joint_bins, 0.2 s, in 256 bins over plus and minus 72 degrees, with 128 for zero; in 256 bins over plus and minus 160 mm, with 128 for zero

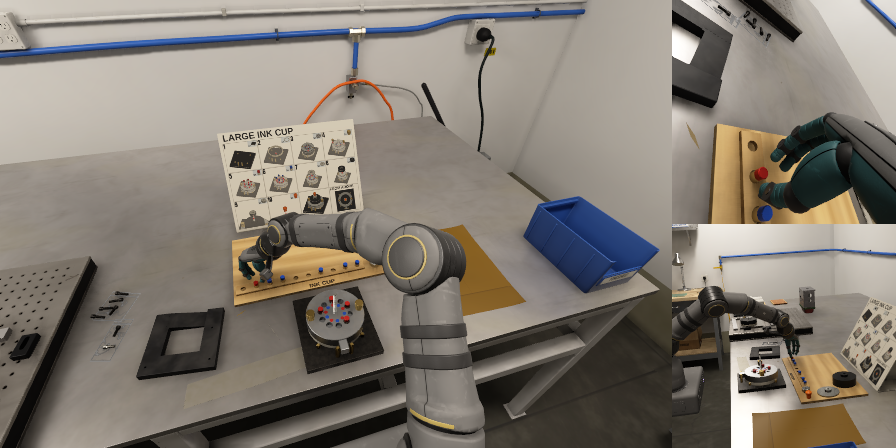R joints 22 50 50 87 -26 27 -23, 572 191 48, 0 0 -100, 66 75 0, 22, tips 13 22 105, 20 56 105, 5 56 105. Torso joints 579. Base. Camera 22 136 661, 73 -21 -65, -27 -96 0

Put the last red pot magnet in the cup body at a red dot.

127 129 127 129 127 126 129 40 128 132 128 128 124 128 128 124 128 128 128 128 128
